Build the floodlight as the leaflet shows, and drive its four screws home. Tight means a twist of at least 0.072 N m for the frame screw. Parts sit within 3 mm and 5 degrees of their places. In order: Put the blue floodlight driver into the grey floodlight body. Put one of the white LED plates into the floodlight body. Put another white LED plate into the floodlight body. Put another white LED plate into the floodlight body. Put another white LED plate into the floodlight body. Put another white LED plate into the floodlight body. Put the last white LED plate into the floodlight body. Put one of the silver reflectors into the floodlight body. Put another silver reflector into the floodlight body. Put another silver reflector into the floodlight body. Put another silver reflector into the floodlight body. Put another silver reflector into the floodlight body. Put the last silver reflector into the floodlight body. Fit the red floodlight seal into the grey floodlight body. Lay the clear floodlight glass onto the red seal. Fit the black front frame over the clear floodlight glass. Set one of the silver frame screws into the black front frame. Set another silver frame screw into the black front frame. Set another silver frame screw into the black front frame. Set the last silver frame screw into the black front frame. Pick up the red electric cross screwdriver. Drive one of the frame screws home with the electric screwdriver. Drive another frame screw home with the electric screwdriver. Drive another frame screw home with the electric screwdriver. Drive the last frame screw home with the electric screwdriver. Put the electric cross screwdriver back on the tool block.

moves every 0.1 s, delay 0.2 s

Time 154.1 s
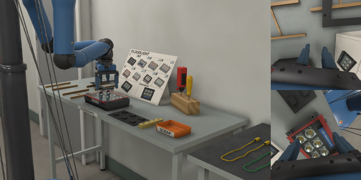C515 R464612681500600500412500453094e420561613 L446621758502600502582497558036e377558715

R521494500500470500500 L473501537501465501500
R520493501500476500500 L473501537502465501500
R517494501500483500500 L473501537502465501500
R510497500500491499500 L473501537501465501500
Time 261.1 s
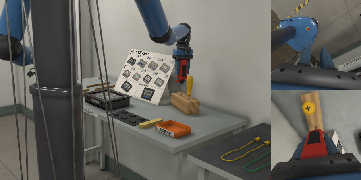C515 R561595684500600500406500465046e526531612 L402614615500600500510500600028e386538539

R500516499
R500511499
R500507499500500500522
hold
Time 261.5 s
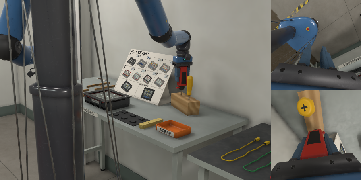C515 R562603684500600500406500465046e527530613 L402614615500600500510500600028e386538539

hold
hold
hold
hold
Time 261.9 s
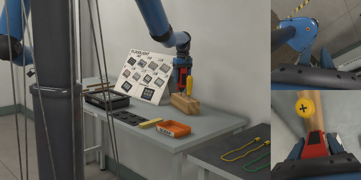C515 R562604683500600500406500465068e527530613 L402614615500600500510500600028e386538539

hold
hold
hold
R500494500
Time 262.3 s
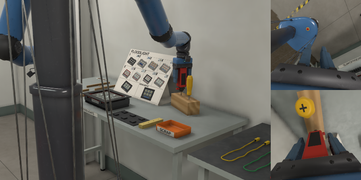C515 R562604683500600500406500465068e527530613 L402614615500600500510500600028e386538539

R500487500
R500476500
R499467500
R499463500
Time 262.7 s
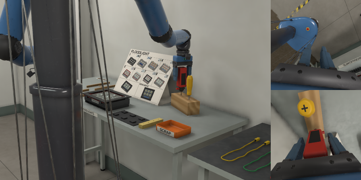C515 R562596683500600500406500465068e526531612 L402614615500600500510500600028e386538539

R499465499
R500472500
R500481498500500500526
R497490489
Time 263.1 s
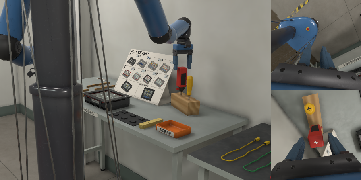C515 R561583683500600500406500465068e526531612 L402614615500600500510500600028e386538539

R494496478501500499500
R492497470502500498500
R491497466503500499500
R492498471502500499500
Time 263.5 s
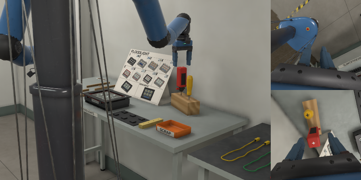C515 R559580675502600502406503465084e523538604 L402614615500600500510500600028e386538539

R495499480
R498500490500500500500
hold
hold
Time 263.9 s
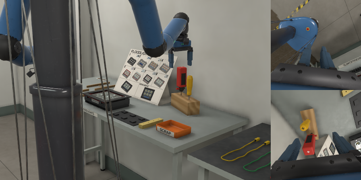C515 R557579665503600505406505465094e519544595 L402614615500600500510500600028e386538539

hold
hold
hold
hold
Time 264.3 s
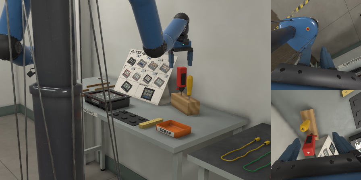C515 R557579666503600504406504465094e519544595 L402614615500600500510500600028e386538539

hold
hold
hold
hold
hold
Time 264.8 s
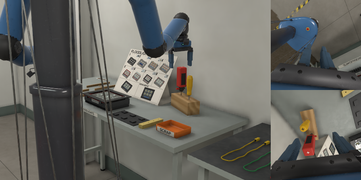C515 R557579666503600504406504465094e519544595 L402614615500600500510500600028e386538539

hold
hold
hold
hold
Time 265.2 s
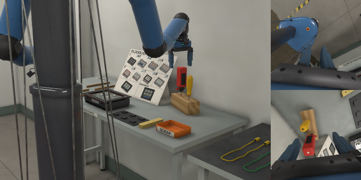C515 R557579666503600504406504465094e519544595 L402614615500600500510500600028e386538539

hold
hold
hold
hold
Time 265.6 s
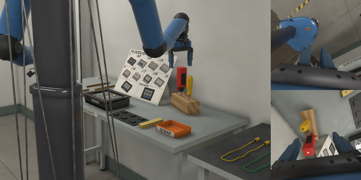C515 R557579666503600504406504465094e519544595 L402614615500600500510500600028e386538539

done
